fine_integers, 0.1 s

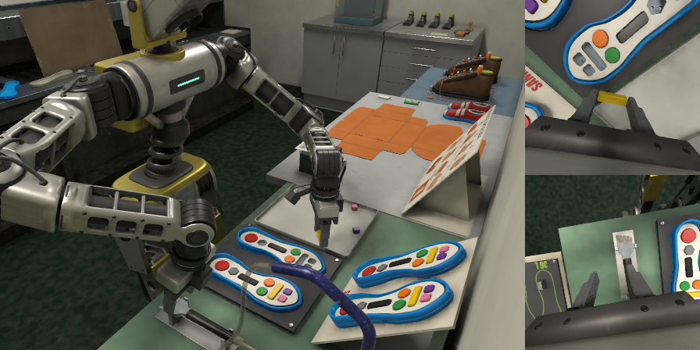R 326 -306 926, -29 -3 -96, -8 100 0, 50. L 442 81 865, 0 0 -100, -62 78 0, 51. Base. Camera 756 -665 1512, -47 72 -51, 84 55 -1
32608,-30554,92619,1131,-28396,233,5004,44169,8128,86498,-10333,29645,11,5124,0,0,0

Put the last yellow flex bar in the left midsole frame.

32592,-30545,92644,1130,-28397,229,5004,43857,6579,86498,-7975,30364,8,4536,-3,-4,3
